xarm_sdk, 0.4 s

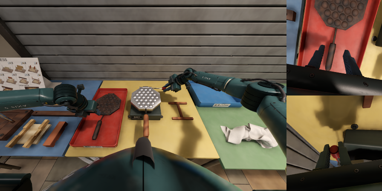R 652 -162 102, 31 53 -79, -94 3 -35, 21. L 410 270 136, 30 0 -95, -1 -100 -1, 46. Base. Head 0 45. Camera 111 0 568, 71 0 -70, 0 -100 0
right.set_servo_cartesian([652.0, -161.8, 102.1, -156.3, 30.4, -79.3])
right.set_gripper_position(159)
left.set_servo_cartesian([410.4, 269.6, 136.1, -179.5, -17.3, -0.9])
left.set_gripper_position(354)
base.move(0.0, 0.0, 0.0)
head.move(0.0, 44.7)

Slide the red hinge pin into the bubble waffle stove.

right.set_servo_cartesian([651.7, -153.8, 109.1, -157.2, 26.3, -80.2])
right.set_gripper_position(0)
head.move(-0.1, 44.6)
